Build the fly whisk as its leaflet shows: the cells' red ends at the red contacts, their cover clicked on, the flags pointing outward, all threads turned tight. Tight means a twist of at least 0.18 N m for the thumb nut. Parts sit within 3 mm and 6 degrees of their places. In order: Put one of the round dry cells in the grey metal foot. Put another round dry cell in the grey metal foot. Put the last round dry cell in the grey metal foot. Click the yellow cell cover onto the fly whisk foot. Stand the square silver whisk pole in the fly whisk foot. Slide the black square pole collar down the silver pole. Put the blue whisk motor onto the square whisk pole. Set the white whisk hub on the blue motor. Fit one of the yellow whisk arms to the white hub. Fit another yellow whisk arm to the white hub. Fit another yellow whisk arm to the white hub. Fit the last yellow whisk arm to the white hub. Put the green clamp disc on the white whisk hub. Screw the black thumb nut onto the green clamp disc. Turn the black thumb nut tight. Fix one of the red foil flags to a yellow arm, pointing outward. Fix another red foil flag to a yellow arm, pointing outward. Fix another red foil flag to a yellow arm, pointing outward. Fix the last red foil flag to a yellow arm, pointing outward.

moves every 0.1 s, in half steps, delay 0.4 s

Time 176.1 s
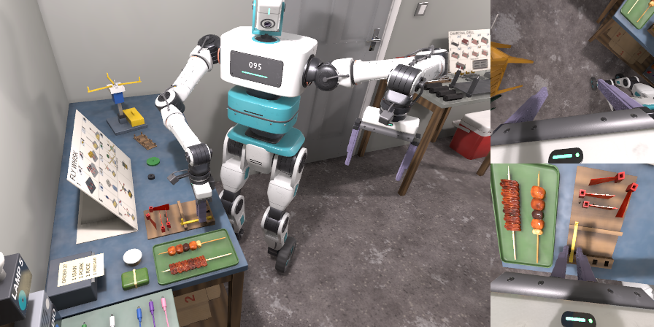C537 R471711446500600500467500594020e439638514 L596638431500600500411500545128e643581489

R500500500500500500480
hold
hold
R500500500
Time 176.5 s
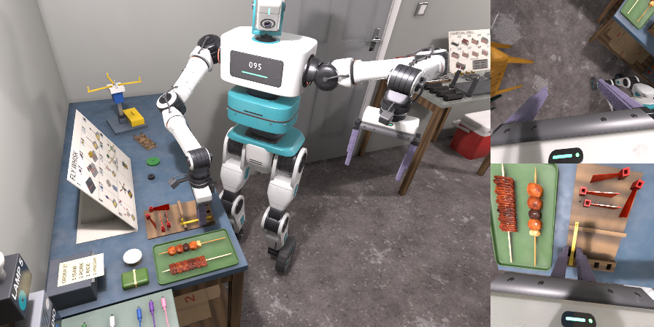C537 R471713446500600500466500594020e440639514 L596638431500600500411500545128e643581489

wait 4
R500478500
R498454502
R490444512500496500500
R481448527500490500500
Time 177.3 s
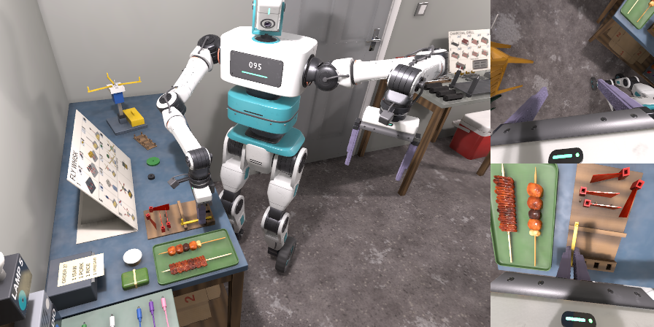C537 R472713446500600500466500594007e440639514 L596638431500600500411500545128e643581489

R468454547500484500500
R455460563502478500500
R447466576502474498500
R444470582502472498500
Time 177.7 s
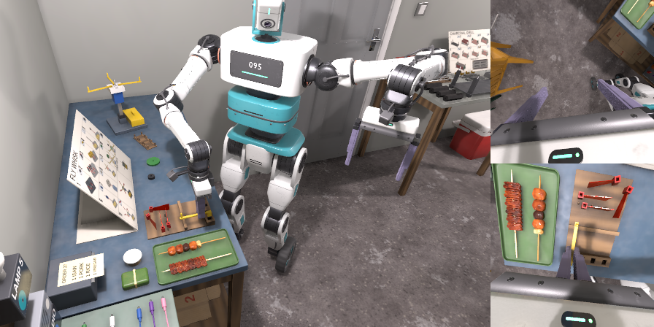C537 R470703448500600499464500593007e434635516 L596638430500600500411500545128e643581489

R441472585502470500500
R439472587502470500500
R439472587502470500500
R439472585502470500500
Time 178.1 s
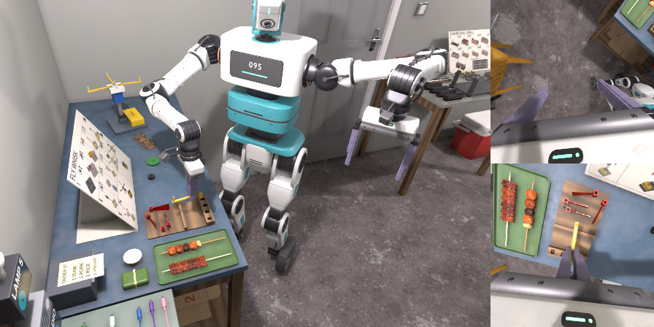C537 R460695462500600499449501586007e417634528 L596638430500600500411500545128e643581489

R439472585504470501500
R441472587504470499500
R441472585502470498500
R439472585502470500500
